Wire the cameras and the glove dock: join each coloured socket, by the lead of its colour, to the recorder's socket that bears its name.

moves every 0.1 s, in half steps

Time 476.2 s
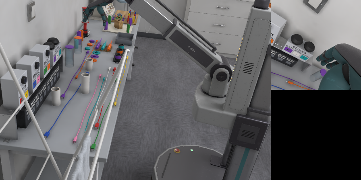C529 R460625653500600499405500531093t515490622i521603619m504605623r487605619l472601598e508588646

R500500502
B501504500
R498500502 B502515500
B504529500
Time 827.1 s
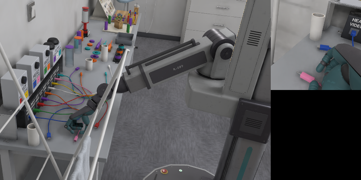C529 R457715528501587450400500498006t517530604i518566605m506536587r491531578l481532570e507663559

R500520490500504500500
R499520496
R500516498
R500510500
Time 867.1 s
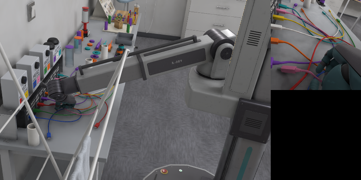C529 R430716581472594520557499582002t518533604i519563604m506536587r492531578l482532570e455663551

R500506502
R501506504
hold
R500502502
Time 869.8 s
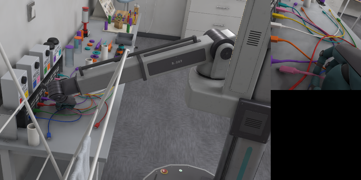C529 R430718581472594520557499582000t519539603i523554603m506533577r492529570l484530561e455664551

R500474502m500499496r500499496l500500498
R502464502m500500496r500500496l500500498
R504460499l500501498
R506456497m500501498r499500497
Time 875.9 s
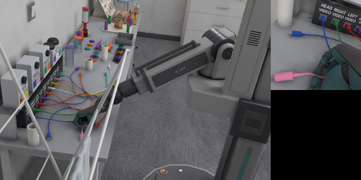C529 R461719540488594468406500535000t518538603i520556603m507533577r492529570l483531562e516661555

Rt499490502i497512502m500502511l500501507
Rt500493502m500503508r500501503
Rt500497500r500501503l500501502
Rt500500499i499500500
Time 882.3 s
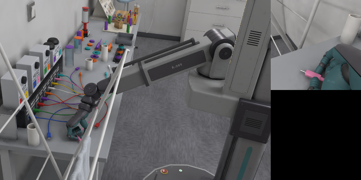C529 R460720524526587457414500448000t519537604i520557603m507533579r492529572l484530562e492668565

R498482500t501515490m500499496r500499496
R500476502t501514491i502487492m500499496r500499496
R501478504t501509494i501491495m500499496r500499496l500501498
R498486502t501507496i501494497m500500496r500500496
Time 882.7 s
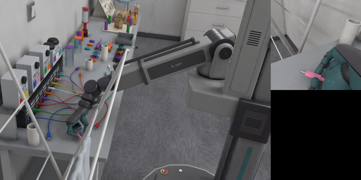C529 R460716523526587457414500448000t518537604i519557603m507531573r492528567l483530558e492664565

hold
Rt501507495m500501498r500500497
Ri501492496m500501498r500501497
hold
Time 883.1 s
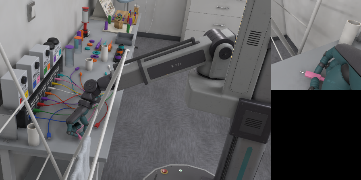C529 R460715523526587457414500448000t518537604i520558604m507532570r492528565l483531557e492664565

R500496502
R500480502
R501464504500502500500
R499456506500510500500
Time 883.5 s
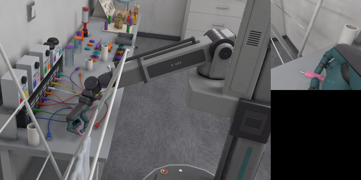C529 R460710524525587457414500450000t518537604i520558604m507533570r492529564l483531557e493661565

R500454510500518500500
R502456512500528500500
R504460513500536500500
R503462516500538500500t502508495i501491495
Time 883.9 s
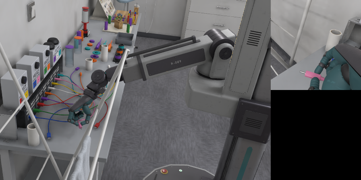C529 R461701526515587453405500470000t518537604i520558604m507533570r492529564l483531557e500652564

R503464516500538500500
R503466516500538500500t502509494i502490494
R502464514500538500500t501511493i502489493
R490466512500536500500t501513492i500487491
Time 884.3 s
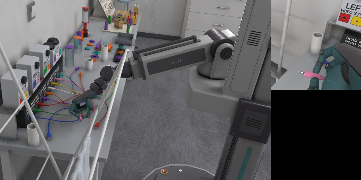C529 R460694528502587450400501497000t518537604i522557604m507533570r492529564l483531557e510645562

R479470510500536500500t501511492i498489492
R473474507500538500500t502513491i501488492
R471472507500540500500t502515490i501487491
R475470506500538500500t503516489i503486490
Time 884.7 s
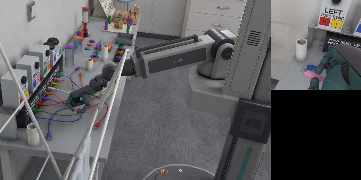C529 R455689530490587451402501521000t518537604i520557603m507533570r492529564l483531557e512640557

R479468506500538500500
R485468505502538500500
R487466506502538500500t502516489
R491462508500538500500
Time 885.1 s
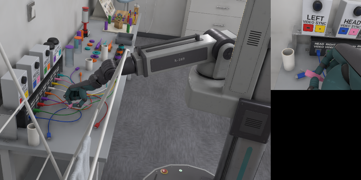C529 R451681531478587456412501547000t519537604i519557603m507533570r492529564l483531557e512634549

R494464513500540500500
R497466521500540500500
R499470529500538500500
R501476542500538500500
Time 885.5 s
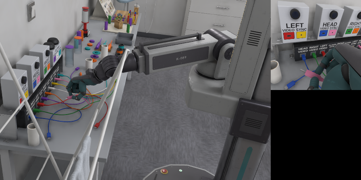C529 R450673536465587466431501572000t519537604i519557603m507533570r492529564l483531557e513628544

R501480553500538500500
R500484563500538500500
R498490571502538500500
R486496573502538498500
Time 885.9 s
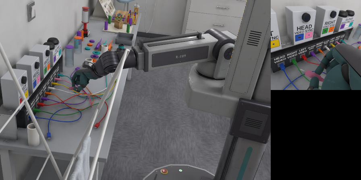C529 R450670549456587477453500588000t519537604i519557603m507533570r492529564l483531557e512626546

R471498570500540498500
R458500566500540500500
R452500563502538500500
R450502563502538498500
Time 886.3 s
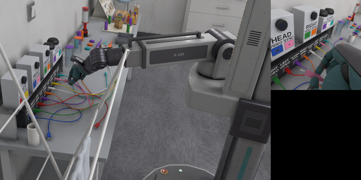C529 R443670562452587488477500597000t519537604i519557603m507533570r492529564l483531557e500625548

R450502563500538498500
R449502561500538500500
R447504560502536500500t501514490i503488492
R443514550502530500500t501512492i502490494
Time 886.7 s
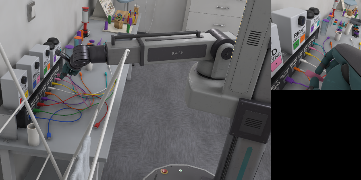C529 R432670575451587502504500600000t519537604i519557603m507533570r492529564l483531557e483626551

R441524538500522500500t501511493i502491495l501500500
R443534524500512500500t500507495i501494497
R448538515500506500500
R453536510t500508494i500492495
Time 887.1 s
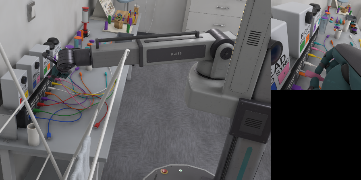C529 R420677581452588507515500599000t519537604i519558604m507533570r492529564l483531556e467632554

R463532506t501507495i501493496
R478518502l500500501
hold
hold
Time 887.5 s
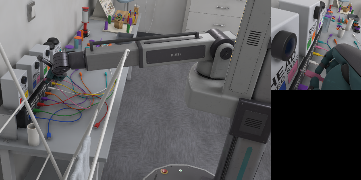C529 R415681581452587507515500599000t519537604i519558604m507533570r492529564l483531556e462636554

hold
hold
hold
R496500501500494500500
R492498499500488502500
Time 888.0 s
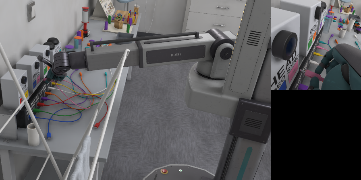C529 R414681581452587506512500599000t519537604i519558604m507533570r492529564l483531556e462636554

R490498500500484502500
R490498500500482502500
R492498499500488502500
R492498501
